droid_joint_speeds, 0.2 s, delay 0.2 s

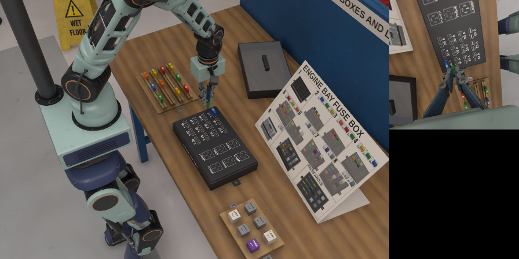R joints 43 26 43 129 -30 36 -68, 394 -31 130, 0 1 -100, -100 -1 0, 8. Torso joints 431. Base. Camera -72 -873 1156, 28 56 -78, 89 -45 -1

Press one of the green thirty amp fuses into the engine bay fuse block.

[-0.04, 0.21, -0.19, -0.11, -0.17, -0.09, -0.01, 1.00, 0.000, 0.000, 0.000, 0.00]
